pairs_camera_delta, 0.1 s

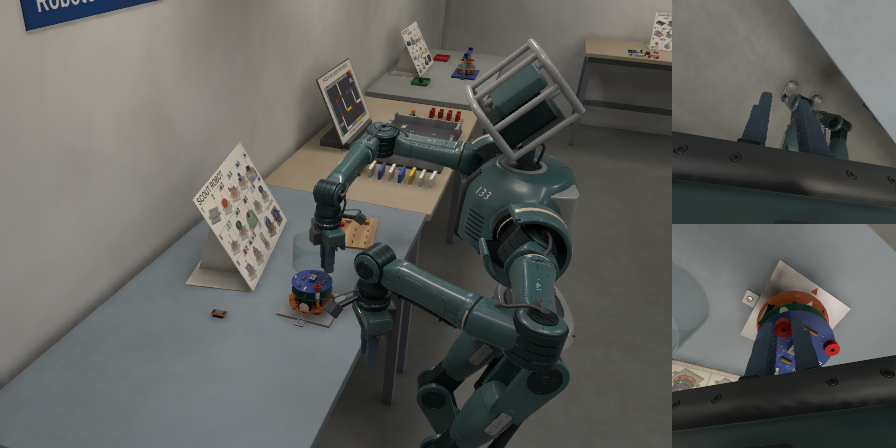R -23 109 1596, -3 88 47, 43 43 -79, 18. L 64 254 1209, -3 88 47, -23 -47 85, 27. Base. Camera 1819, 4 -88 -48

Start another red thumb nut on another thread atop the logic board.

R: position x=+0 y=+2 z=+1 rotation rx=+0.0 ry=+0.1 rz=+0.0 grip=-18 | L: position x=+0 y=+0 z=+0 | base forward=+0 left=+0 turn_left=+0.0
